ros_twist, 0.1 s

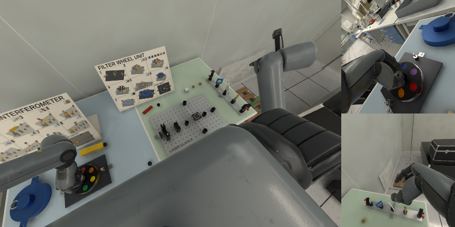R 337 -625 318, 64 -5 -77, -9 -100 -1, 19, tips 17 22 123, 26 71 125, 6 44 75, -13 40 66. L 309 345 65, 1 0 -100, 88 -48 0, 22, tips 16 -26 124, 25 -64 124, 6 -65 124, -14 -43 56. Base. Head -28 60. Camera 109 -33 671, 44 -23 -87, -47 -88 0

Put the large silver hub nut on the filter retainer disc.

right_twist: {linear: {x: 0.000, y: 0.000, z: 0.000}, angular: {x: 0.00, y: 0.00, z: 0.00}}
right_gripper: {position: 0.019}
right_thumb: {thumb_x: 0.000, thumb_y: 0.000, thumb_z: 0.000}
right_index: {index_x: 0.000, index_y: 0.000, index_z: 0.000}
right_middle: {middle_x: 0.000, middle_y: 0.000, middle_z: 0.000}
right_ring: {ring_x: 0.000, ring_y: 0.000, ring_z: 0.000}
left_twist: {linear: {x: 0.006, y: -0.002, z: 0.001}, angular: {x: -0.03, y: 0.06, z: -1.73}}
left_gripper: {position: 0.007}
left_thumb: {thumb_x: 0.000, thumb_y: 0.000, thumb_z: 0.000}
left_index: {index_x: 0.000, index_y: 0.000, index_z: 0.000}
left_middle: {middle_x: 0.000, middle_y: 0.000, middle_z: 0.000}
left_ring: {ring_x: 0.000, ring_y: 0.000, ring_z: 0.000}
cmd_vel: {linear: {x: 0.000, y: 0.000}, angular: {z: 0.00}}
head: {pan: 0.00, tilt: 0.00}
